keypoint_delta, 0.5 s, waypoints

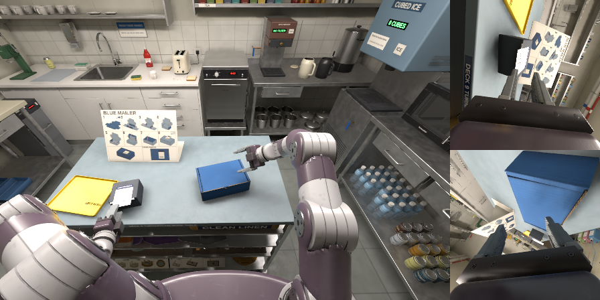R 66 622 578, -70 65 30, 21 59 -78, 82. L -437 671 351, -24 31 92, -7 -95 30, 30. Base. Head 0 43. Camera 1666, 0 69 73, 100 0 0

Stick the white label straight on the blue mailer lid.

R499500501 L475533539498501499498501499 B500500500
